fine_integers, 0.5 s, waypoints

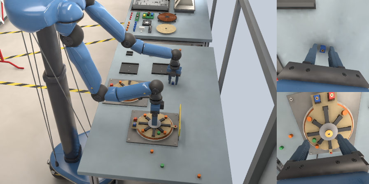R 490 -282 971, 0 0 -100, 8 100 0, 86. L 633 152 881, 0 0 -100, 96 -29 0, 37. Base. Camera 411 -1471 2174, -1 76 -65, 100 1 0
48977,-28188,97133,1322,31384,-51,8616,63285,15228,88126,25191,18754,-14,3681,0,0,0

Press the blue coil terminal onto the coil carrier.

48946,-28215,97099,1265,31393,-6,8616,63279,15230,88126,25190,18753,-14,0,28,-38,8
